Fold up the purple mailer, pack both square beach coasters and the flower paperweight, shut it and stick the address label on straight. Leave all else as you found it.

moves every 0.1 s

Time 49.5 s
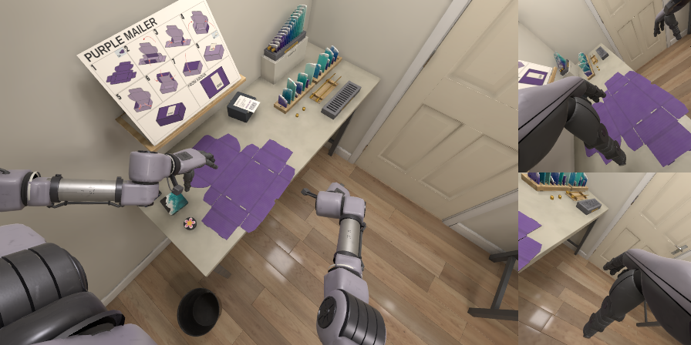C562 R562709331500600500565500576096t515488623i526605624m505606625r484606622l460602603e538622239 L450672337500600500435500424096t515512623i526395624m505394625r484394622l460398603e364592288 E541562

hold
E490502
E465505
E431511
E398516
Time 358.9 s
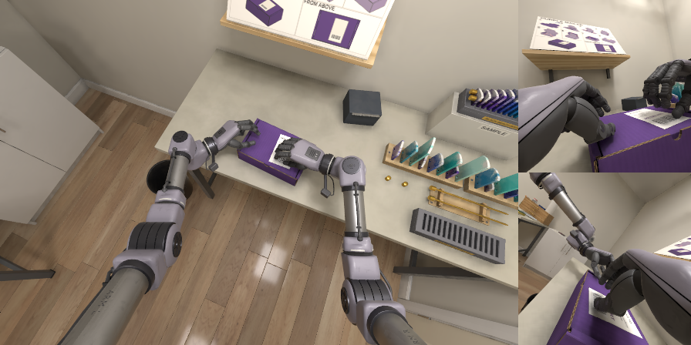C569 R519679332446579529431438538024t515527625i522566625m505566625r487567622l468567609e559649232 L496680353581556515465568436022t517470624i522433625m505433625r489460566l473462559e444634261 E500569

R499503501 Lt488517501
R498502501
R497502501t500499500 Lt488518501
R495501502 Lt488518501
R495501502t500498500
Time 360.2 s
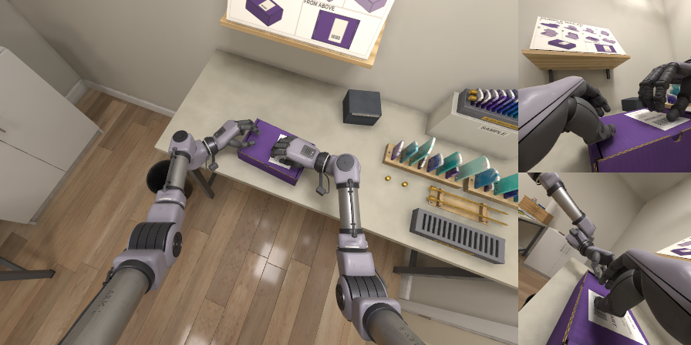C569 R516680334446579529431438537023t515528624i522566625m505566625r487567622l468567609e556648233 L496680353581556515465568435024t516472624i522433625m505433625r489460566l473462559e444634261 E500569

R498504501
R497505501 Lt486520500
R496505501t499494501
R495505501 Lt486519500
R494504502t499492502
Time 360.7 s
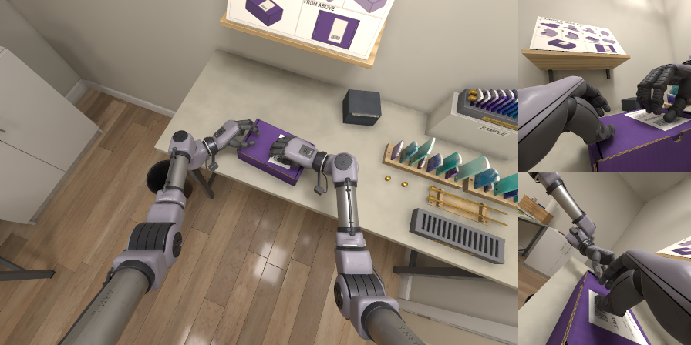C569 R515680335446579529431439537020t516531623i522566625m505566625r487567622l468567609e555648234 L496680353581556514465568435024t516472624i522433625m505433625r489460566l473462559e444634261 E500569

R494504502t499491502
R494504502t498490502
Rt498489502
Rt498488502 Lt485519500
R499504499t498488502
Rt498487502
Rt498486502
R501506499
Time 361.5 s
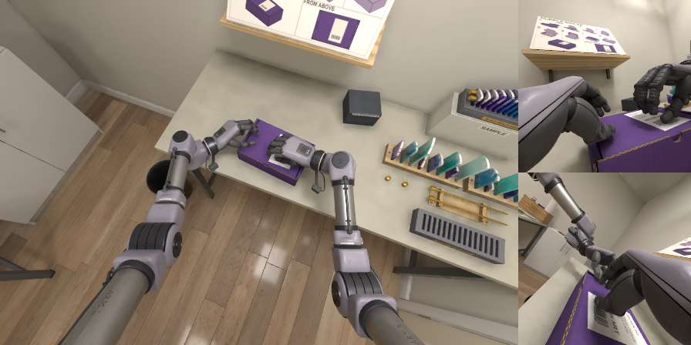C569 R514680336446579529431438537021t516530624i522566625m505566625r487567622l468567609e554648235 L496680353581556514465568435024t515472624i522433625m505433625r489460566l473462559e444634261 E500569

R503507499t498486502
R506507502t497485502
R509506507t497483503
R511505512t495481503
R512505515t494480503
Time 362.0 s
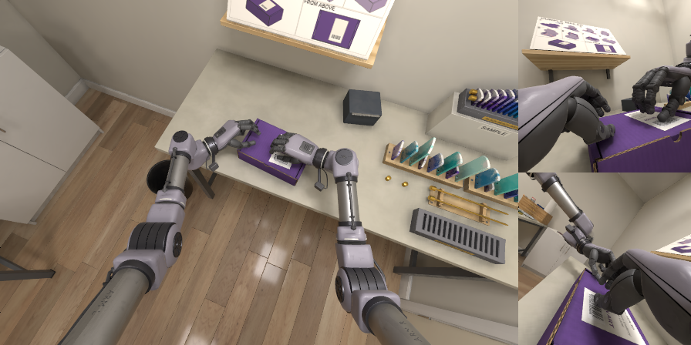C569 R516680339445578529431438538018t519533624i522566625m505566625r487567622l468567609e556646238 L496680353582556514465568435024t515472624i522433625m505433625r489460566l473462559e444634261 E500569

R512505517t492479502
R511505518t491477502
R510505518t491476502
R510506517t490476501
R510506516t490475501
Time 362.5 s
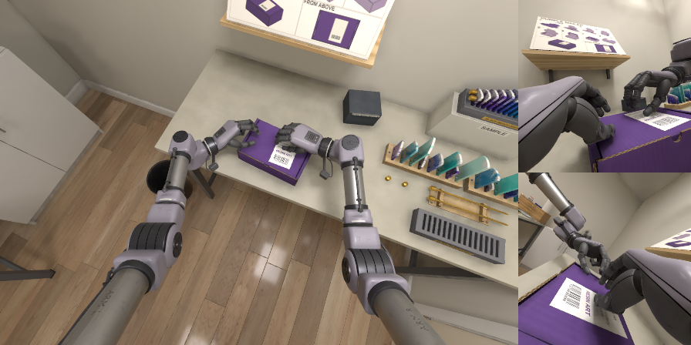C569 R521680347445578529431438538019t518532624i522566625m505566625r487567622l468567609e560642248 L496680353581556514465568435023t515472624i522433625m505433625r489460566l473462559e444634261 E500569

R509506515t490474501
R508506513t490474501
R506506510t490474501
R504507504t491474501
hold
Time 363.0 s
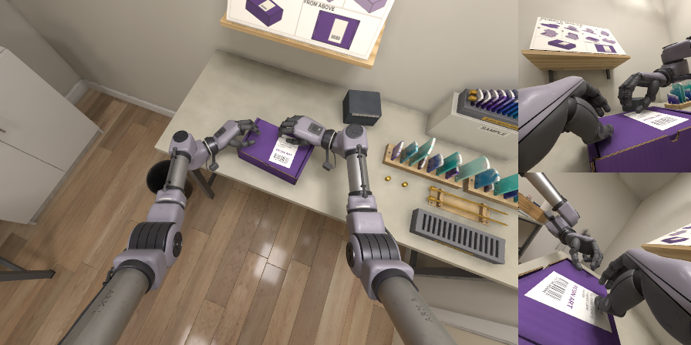C569 R523679353445578529431438538022t515529624i522566625m505566625r487567622l468567609e561637255 L496680354581556515465568436022t513471624i522433625m505433625r489460566l473462559e444633261 E500569

Lt489521500
Lt490522500
R503507499t491471500i500503500m500503500r500503500l499503500 L498506497t490524500i500498500m500498500
R502502499t491466499i501507500m500507500r499507500l499506500 L498500497t491529499i501494500m500494500
R502495498t492461498i501510500m500510500r499509500l498509500 L498494497t492534498i501491500m500491500
R502489497t494460496i501510500m500510500r499510500l498510500 L498487496t493537497i501490500m500489500
R503486496t497467495 L498485495t497531496i501493500
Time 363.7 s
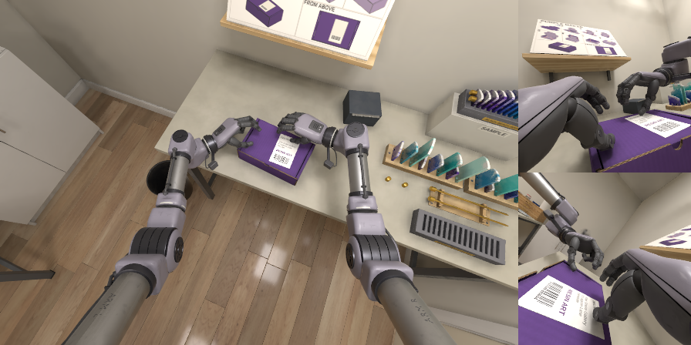C569 R523675354446579530431438537054t509507625i523576625m505576625r487576622l466576609e561638254 L496676354581557515465568436051t508490624i523425625m505425625r489460566l473462559e444636258 E500569

R504487495t500479496 L497487495t500520497
R506487493t503493498 L494488495t503508498
R511481488t505516503 L487483493t505493501
R516476482t505525504 L481478490t506481503
R520477474t504523503 L476480484t505480503
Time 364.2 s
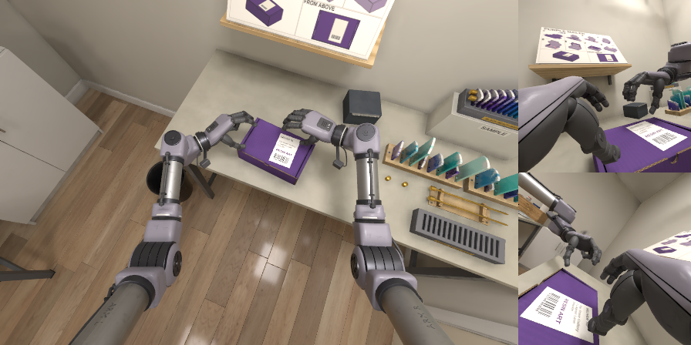C569 R528666349446579529431439538063t512500624i523579625m505579625r486579622l465580609e565641248 L491667351581557515464568436065t511501623i523421625m505420625r489460566l473462559e442641251 E500569

R523481470t503514501 L473483482
R523484467 L472485480t502492500
R524485466 L470487479t501497500
R523486467 L471489479
R522487469 L473489481
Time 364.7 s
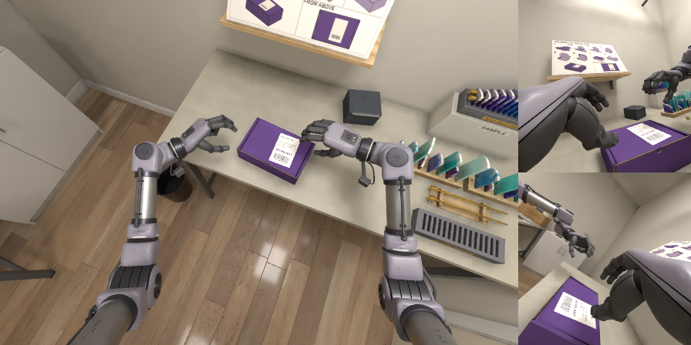C569 R540657332446579530431439538050t515514625i523579625m505579625r486579622l465580609e581645231 L476659340581557515464568435050t515486624i523421625m505420625r489460566l473462559e430645239 E500569

R517491477 L481491486
R511494485 L487495491
R504497493 L494498496
R501499498
hold
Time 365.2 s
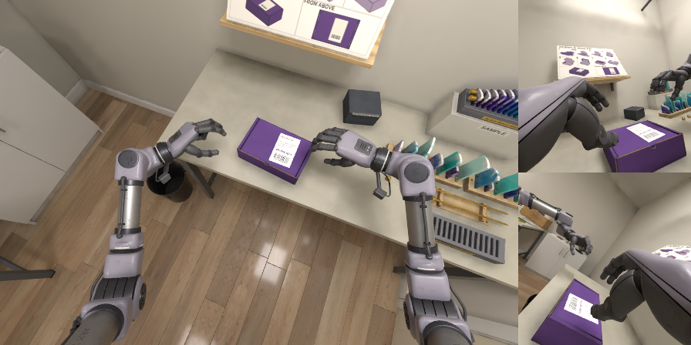C569 R545654324446579529431438538050t515514625i523579625m505579625r486579622l465580609e590643224 L470656336581557515465568436050t515486624i523421625m505420625r489460566l473462559e423646234 E500569

hold
hold
hold
L499500501
hold
L499500501
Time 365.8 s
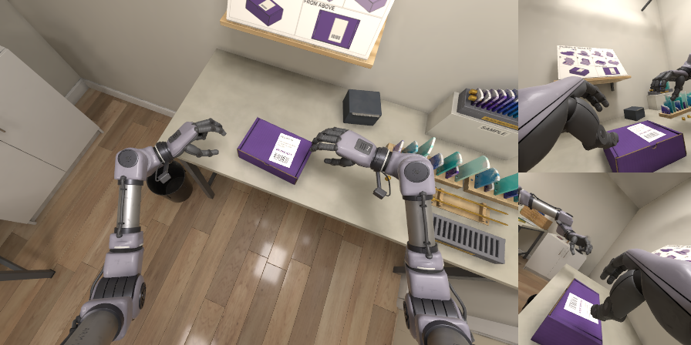C569 R545654325446579529431438537050t515514625i523579625m505579625r486579622l465580609e590643224 L469656336581557515465568436050t515486624i523421625m505420625r489460566l473462559e423646234 E500569

hold
hold
hold
hold
hold
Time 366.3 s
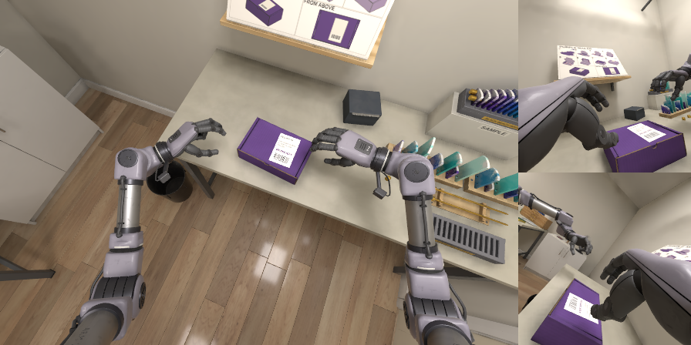C569 R545654325446579529431438537050t515514625i523579625m505579625r486579622l465580609e590643224 L469656336581557515465568436050t515486624i523421625m505420625r489460566l473462559e423645235 E500569

hold
hold
hold
hold
hold
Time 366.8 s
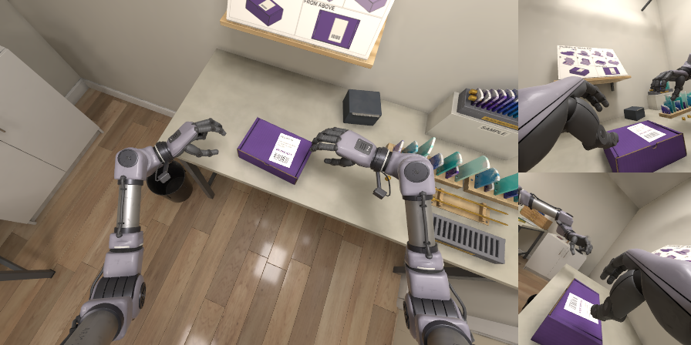C569 R545654325446579529431438537050t515514625i523579625m505579625r486579622l465580609e590643224 L469656336581557515465568436050t515486624i523421625m505420625r489460566l473462559e423645235 E500569

done
